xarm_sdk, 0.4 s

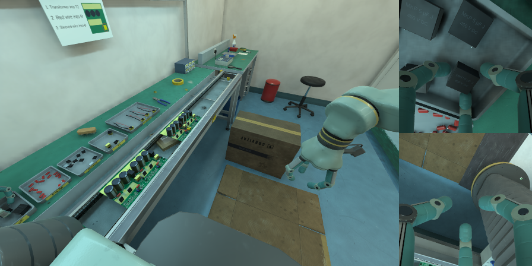R 420 -162 278, 1 0 -100, -99 12 -1, 41, tips 0 -28 146, 25 14 147, -25 14 146. L 7 791 89, 0 0 -100, -83 56 0, 45, tips 0 30 146, 27 -15 147, -26 -15 147. Base. Head 22 42. Camera 58 34 673, 71 28 -65, 38 -93 1
right.set_servo_cartesian([419.7, -162.0, 277.5, -179.5, 0.1, -96.8])
right.set_gripper_position(244)
right.move_thumb(0.0, -28.4, 146.5)
right.move_index(24.5, 14.1, 146.6)
right.move_middle(-24.7, 14.4, 146.1)
left.set_servo_cartesian([7.2, 790.9, 89.4, -180.0, -0.1, -124.2])
left.set_gripper_position(269)
left.move_thumb(0.0, 30.4, 146.5)
left.move_index(26.6, -15.3, 146.5)
left.move_middle(-26.3, -15.2, 146.6)
base.move(0.0, 0.0, 0.0)
head.move(22.1, 42.1)

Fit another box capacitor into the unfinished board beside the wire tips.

right.set_servo_cartesian([419.6, -161.7, 277.5, -179.6, 0.2, -96.8])
right.set_gripper_position(243)
right.move_thumb(0.0, -28.2, 146.4)
right.move_index(24.9, 13.9, 146.5)
right.move_middle(-24.9, 14.3, 146.1)
left.set_servo_cartesian([7.0, 790.9, 90.0, -180.0, -0.1, -124.2])
left.set_gripper_position(219)
left.move_thumb(0.0, 25.4, 146.5)
left.move_index(23.6, -14.2, 146.6)
left.move_middle(-23.3, -13.6, 146.8)
head.move(22.0, 42.1)
